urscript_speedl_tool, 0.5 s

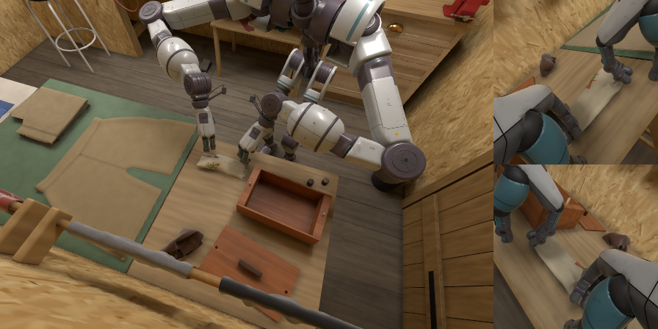R -140 851 579, 0 100 0, 10 0 -99, 28, tips 21 34 153, 30 82 155, 5 83 155. L 28 851 521, 0 100 1, 61 -1 79, 29, tips 21 -33 153, 30 -82 155, 6 -82 154. Camera 1690, 2 88 48, 100 -2 0

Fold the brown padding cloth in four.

speedl(in_tool([0.001, -0.003, -0.020, 0.00, 0.00, 0.00]), a=5) # right
rq_move(195) # right
set_thumb([0.000, 0.000, 0.000]) # right
set_index([0.000, 0.000, 0.000]) # right
set_middle([0.000, 0.000, 0.000]) # right
speedl(in_tool([0.001, 0.003, -0.022, 0.00, 0.00, 0.00]), a=5) # left
rq_move(194) # left
set_thumb([0.000, 0.000, 0.000]) # left
set_index([0.000, 0.000, 0.000]) # left
set_middle([0.000, 0.000, 0.000]) # left
